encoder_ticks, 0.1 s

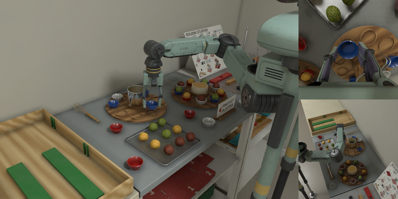R joints 43 104 -83 114 -74 91 -65, 650 123 893, 0 0 -100, 67 74 1, 53. Torso joints 613. Base. Camera -85 892 1445, 62 -64 -45, -71 -71 2
2533,3233,1107,3341,1202,3078,1303,53,613,0,0,2048

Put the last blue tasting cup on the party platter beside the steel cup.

2538,3229,1101,3344,1196,3077,1300,52,613,0,0,2048
